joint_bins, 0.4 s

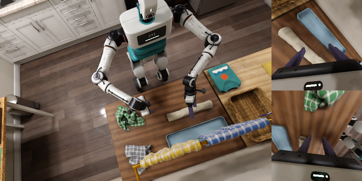R joints 84 41 -82 78 100 -81 -52, 549 -177 921, 1 34 -94, -100 3 0, 50. L joints 88 21 -97 79 55 -65 -60, 676 97 905, 60 1 -80, 64 -61 47, 106. Torso joints 346. Base. Camera 790 -226 1976, -37 -1 -93, 33 93 -14

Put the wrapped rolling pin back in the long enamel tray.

128 128 128 128 128 128 128 99 125 115 143 99 159 107 139 201 128 128 128 128
